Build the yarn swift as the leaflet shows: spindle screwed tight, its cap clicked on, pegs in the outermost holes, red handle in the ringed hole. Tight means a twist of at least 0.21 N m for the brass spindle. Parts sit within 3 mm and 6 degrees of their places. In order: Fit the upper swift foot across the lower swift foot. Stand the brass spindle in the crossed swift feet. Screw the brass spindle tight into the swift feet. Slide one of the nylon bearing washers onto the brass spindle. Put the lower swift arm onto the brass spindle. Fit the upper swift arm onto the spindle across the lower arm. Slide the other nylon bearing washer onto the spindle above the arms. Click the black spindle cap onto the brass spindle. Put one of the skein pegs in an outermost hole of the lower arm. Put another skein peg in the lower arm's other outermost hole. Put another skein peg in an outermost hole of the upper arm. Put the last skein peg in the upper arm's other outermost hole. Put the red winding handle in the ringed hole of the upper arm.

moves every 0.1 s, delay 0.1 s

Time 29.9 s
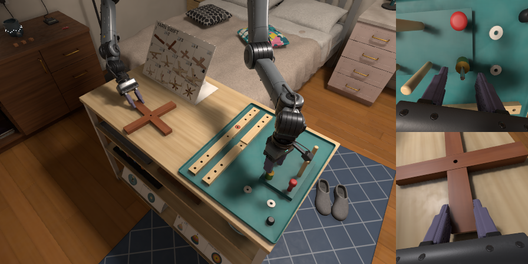C548 R426704480550567445426500433040e392603572 L566686375501600500418501443048e557626463

L499522499499501501500
L500520500
L500518500e501500500
L500516500
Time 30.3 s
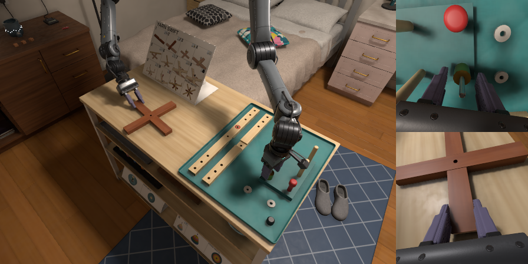C548 R426704480550567445426500433040e392603572 L566695374500600500418500443048e560625462

L499514500
L500508500
hold
hold
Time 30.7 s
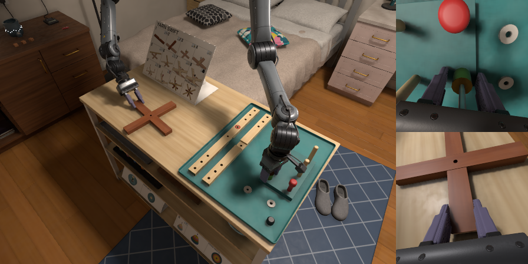C548 R426704480550567445426500433040e392603572 L566700374500600500418500443048e560625461

L500500500500500500460
L500500500500500500460
L500500499500500500460
L500500499500500500460
L500500500500500500470
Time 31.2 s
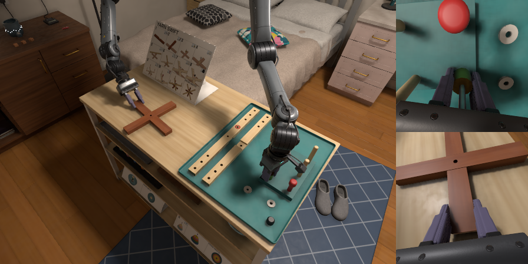C548 R426704480550567445426500433040e392603572 L566700374500600500418500443029e560625461

hold
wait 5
Le506497497
Le511495494
Le512495493
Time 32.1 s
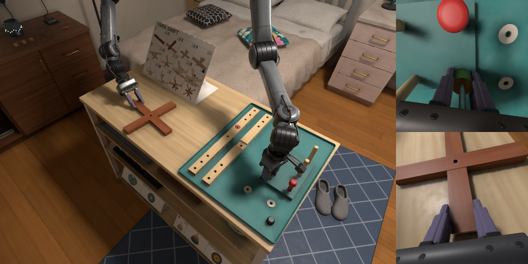C548 R426704480550567445426500433040e392603572 L566700374500600500418500443029e561624461

Le512494492
Le512492491
L501498500e511492492
L501492500e506496496
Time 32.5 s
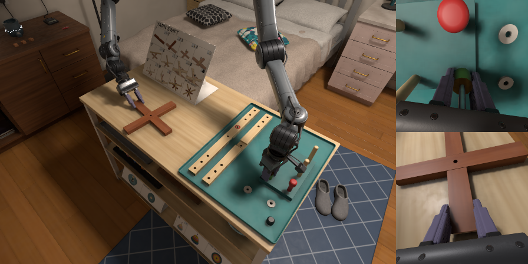C548 R426704480550567445426500433040e392603572 L566700374500600500418500443029e567621458

L500484499
L500481499
L499480500
L493479504500497500500
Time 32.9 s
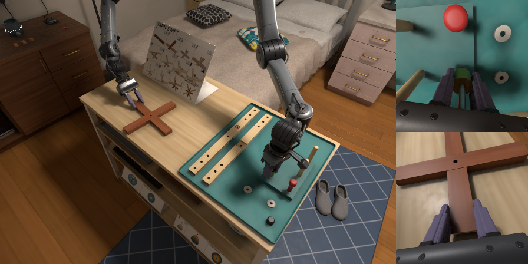C548 R426704480550567445426500433040e392603572 L566694374500600499418499443029e567621457

L485479510500493500500
L472487519501484500500
L462496526501476500500
L458502530501472500500
